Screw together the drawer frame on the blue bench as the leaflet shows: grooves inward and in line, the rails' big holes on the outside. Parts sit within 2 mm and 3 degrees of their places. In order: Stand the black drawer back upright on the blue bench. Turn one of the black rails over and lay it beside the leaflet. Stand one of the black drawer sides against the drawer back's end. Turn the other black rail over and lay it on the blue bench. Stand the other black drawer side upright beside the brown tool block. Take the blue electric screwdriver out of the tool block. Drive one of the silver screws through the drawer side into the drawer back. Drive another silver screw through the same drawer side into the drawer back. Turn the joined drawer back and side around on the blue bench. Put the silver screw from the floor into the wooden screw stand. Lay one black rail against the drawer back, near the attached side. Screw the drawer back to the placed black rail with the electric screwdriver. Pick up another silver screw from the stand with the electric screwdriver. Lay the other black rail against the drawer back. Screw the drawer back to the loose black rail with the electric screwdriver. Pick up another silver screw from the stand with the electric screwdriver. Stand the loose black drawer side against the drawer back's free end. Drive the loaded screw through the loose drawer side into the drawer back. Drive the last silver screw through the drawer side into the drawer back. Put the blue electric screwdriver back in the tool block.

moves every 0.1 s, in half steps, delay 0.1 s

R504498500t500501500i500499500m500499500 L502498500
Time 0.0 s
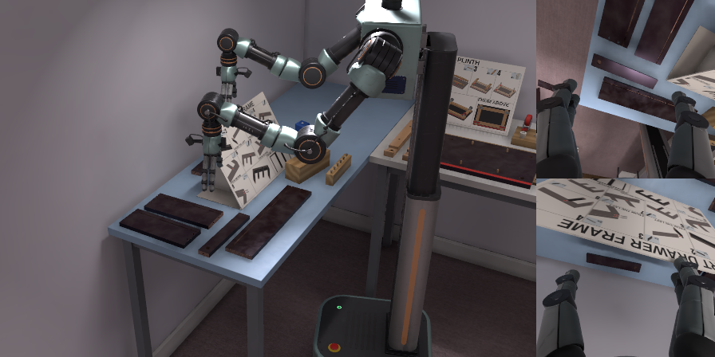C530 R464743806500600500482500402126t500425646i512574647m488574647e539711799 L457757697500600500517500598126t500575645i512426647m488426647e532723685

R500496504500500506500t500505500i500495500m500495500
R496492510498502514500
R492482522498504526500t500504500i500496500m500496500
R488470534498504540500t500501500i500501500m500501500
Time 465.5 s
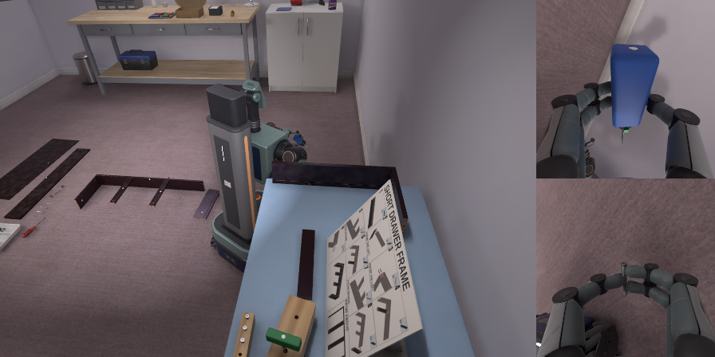C538 R589879633507581558567539437001t500489629i512508630m488508630e538799544 L542809749589546503543415531035t500529646i512477644m488477645e440808691

R510440593522486487500 L501396456508510473500
R510436593524488486500 L498394452508512473500
R509434591524488486500 L493398449510512474500
R508430588523488485500 L488402445510512474500
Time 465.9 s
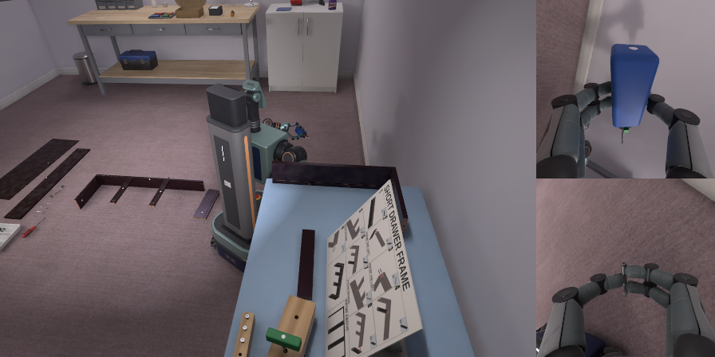C538 R591867653508570571576542450001t500489629i512508630m488508630e538804553 L543787739596529499528407523035t500529646i512477644m488477645e439809689

R507426586521488484500 L483404441508512473500
R506424583521488482500 L480406439507512475500
R506420581523488483500 L478412439508512477500
R506418577523488483500 L478422443508512479500
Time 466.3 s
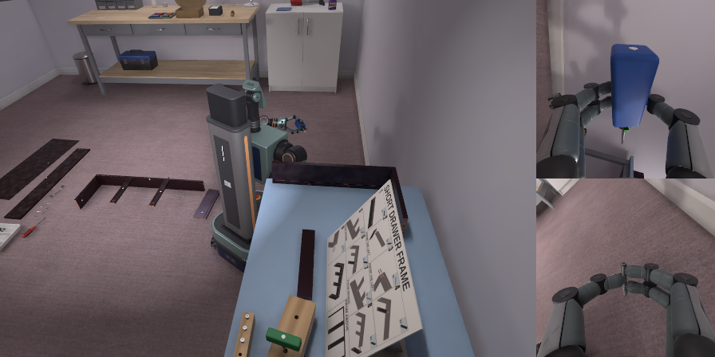C538 R593852671508557582585539464001t500489629i512508630m488508630e538808563 L540767727599511492512402516035t500529646i512477644m488477645e437809688

R502414575523490483500 L482442455506510483500
R501412573521490482500 L486462469504508489500
R500408570522490480500 L491478484
R499408566522490480500
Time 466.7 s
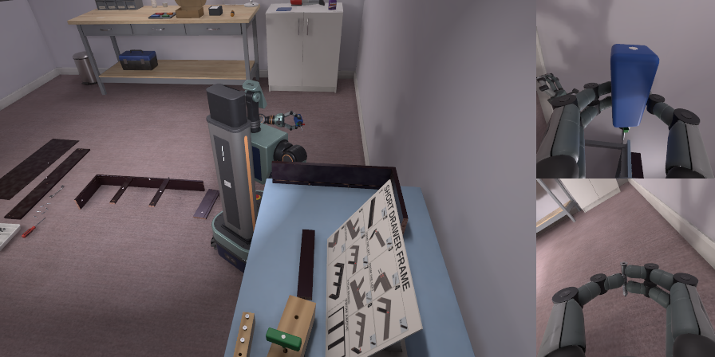C538 R594835688508542590592533477001t500489629i512508630m488508630e539810573 L536755718599500486502401511035t500529646i512477644m488477644e436810687

R497408561522492480500
R496404558522492480500
R492398557524492481500
R491398552524492481500
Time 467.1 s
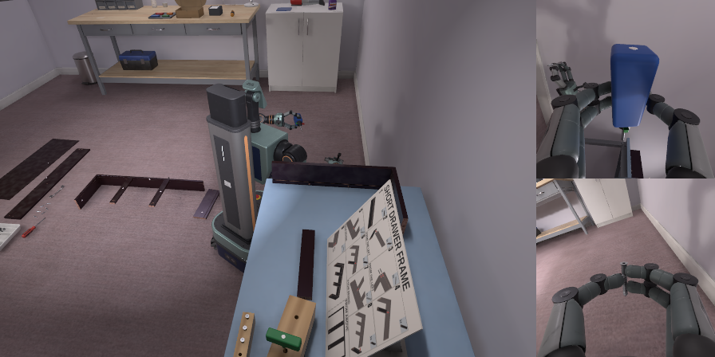C538 R593815701507527596597522487001t500489629i512508630m488508630e540811584 L536754717599500485501401510035t500529646i512477644m488477644e436810688

R490396550523492479500
R490398545523492479500
R487400540522494480500
R486408533520494482500
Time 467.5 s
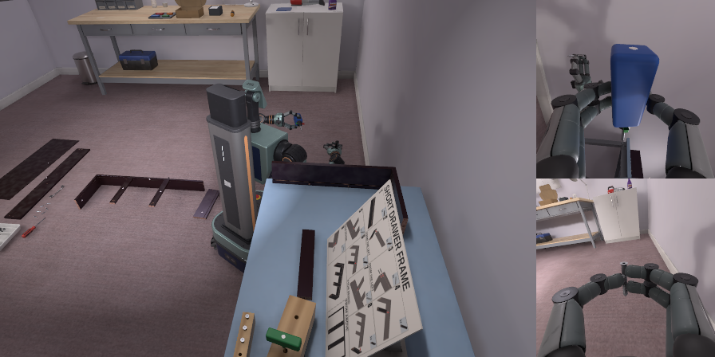C538 R591794712504510599599509495001t500489629i512508630m488508630e541811595 L536754717599500485501401510035t500529646i512477644m488477644e436810688

R488424526516496485500
R493448514510498489500
R495474507
R497490501503500499500
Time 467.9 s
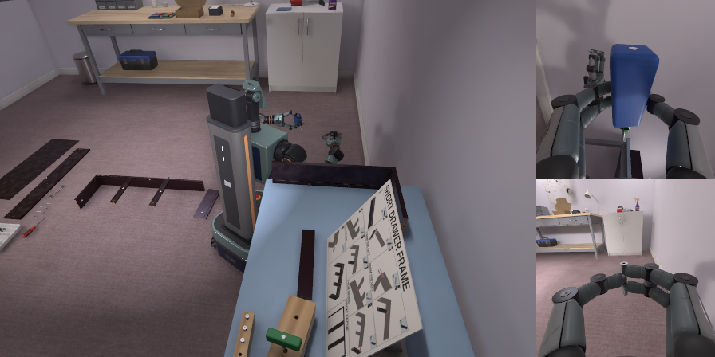C538 R589778717501498600600499499001t500489629i512508630m488508630e541809603 L536754717599500485501401510035t500529646i512477644m488477644e436810688

hold
hold
hold
hold
R501496498 L501496498
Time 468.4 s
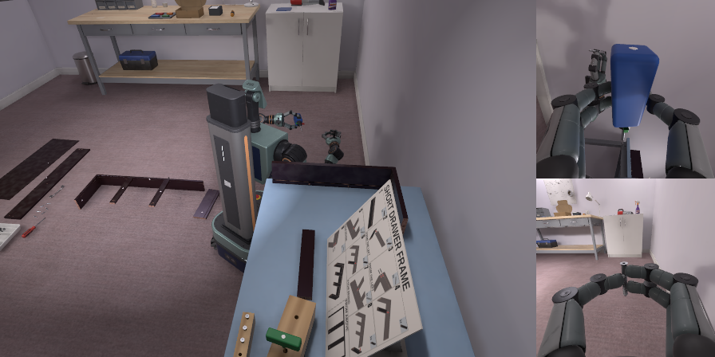C538 R589777718501497600600498499001t500489629i512508630m488508630e541809603 L536754717599500485501401510035t500529646i512477644m488477644e436810688

R501490498e502490501 L501488498e503492499
R498480499e502480501 L499478497e501482498
R498468499e502470501 L498468499e498470499
R498462499e502464501 L498464499e498464499
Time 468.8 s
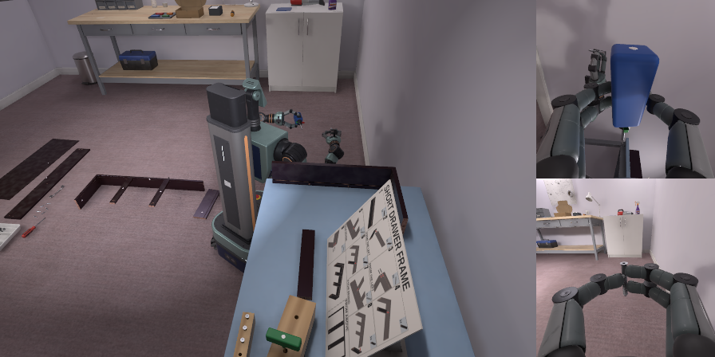C538 R589775718501497600600498499001t500489629i512508630m488508630e541807603 L536751717599499485501401510035t500529646i512477644m488477644e436808688

R501454498e504458501 L500454500e502458501
R499446497e504454501 L499444497e505454504
R499444497i500498500m500497498e503454503 L499442497e504454506
R498446499e503454503 L498446499e505454504
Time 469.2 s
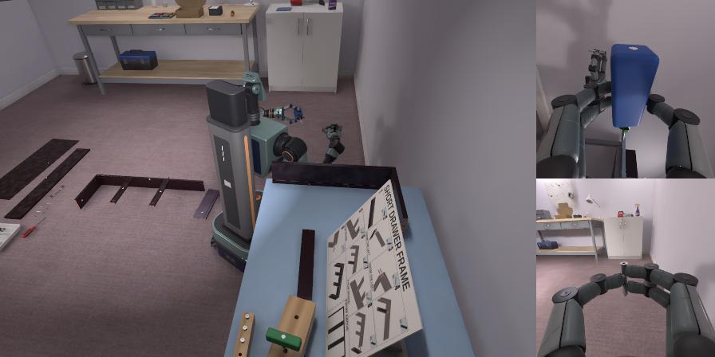C538 R589765718501497600600498499001t500489629i512508630m488508630e541799603 L536742717599500485501401510035t500529646i512477644m488477644e436799688

R498454499e501456503 L498454499e502456501
R498454499e502456501 L498454499e502456501
R499454497e502456501 L499452497e502458501
R500456500e502456501 L501454498e503458499
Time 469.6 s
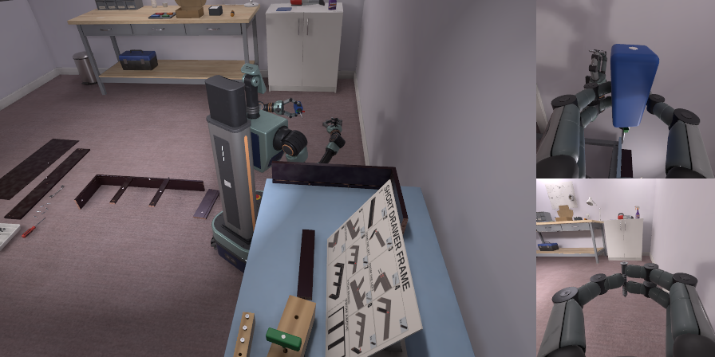C538 R589755718501497600600498499001t500489629i512508631m488508630e542790604 L536732717599500485501401511035t500529646i512477644m488477644e437790689

R500456500e502456501 L501454498e503458499
R498456499e502456501 L498456499e500456500
R499452497e502456501 L498452499e499456502
R499454497e502456501 L498454499e500456500
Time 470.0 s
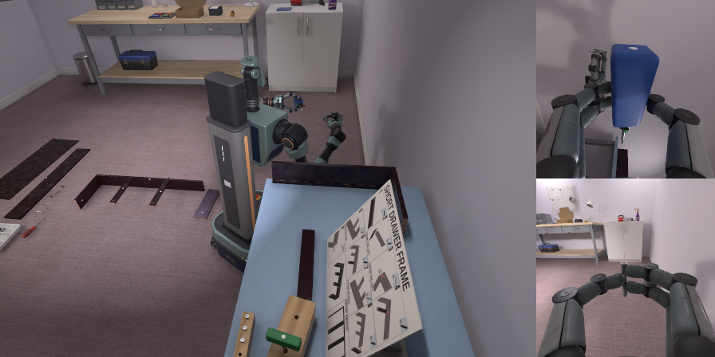C538 R589746718501497600600498499001t500489629i512508631m488508630e542781604 L536723717599500485501401510035t500529646i512477644m488477644e437781689

R499454497e502456501 L499454497e503458499
R498458499e502458501 L499456497e501458498
R498456499e502458501 L499454497e502458501
R498458499e502458501 L498456499e500458500
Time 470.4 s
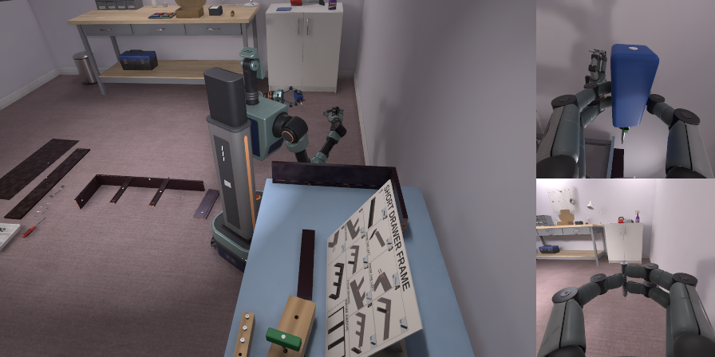C538 R589737718501497600600498499001t500489629i512508631m488508630e542772604 L536714717599500485501401510035t500529646i512477644m488477644e437772689

R499456497e502458501 L498456499e500458500
R499456497e502458501 L498456499e501458498
R501456498e502456501 L499456497e503458499
R500456500i500497498m500498500e502456501 L499454497e503458499
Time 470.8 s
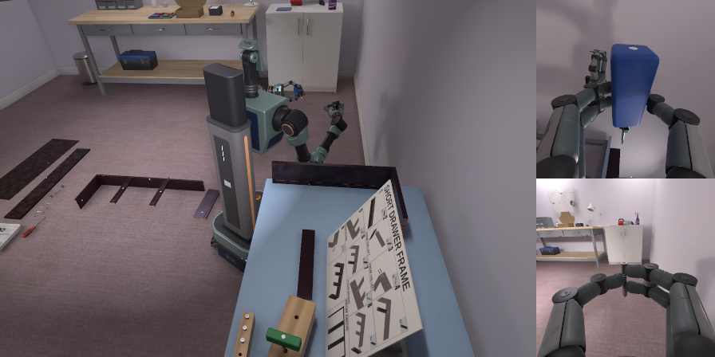C538 R589728718501497600600498499001t500489629i512508631m488508630e542763604 L536705717599500485501401510035t500529646i512477644m488477644e437763689

R498456499e502456501 L499454497e503458499
R498454499e502456501 L498454499e502456501
R499454497e502456501 L498454499e502456501
R499456497e502456501 L498456499e501458498
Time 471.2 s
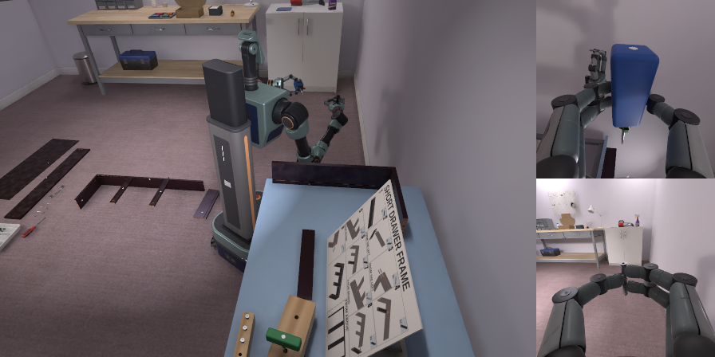C538 R589719718501497600600498499001t500489629i512507630m488508631e542754604 L536696717599500485501401510035t500529646i512477644m488477644e437754689

R499462497e500458500 L499460497e500460496
R498468499e499460497 L499468497e497462490
R498480499e498472499 L499478497e498474493
R499488497
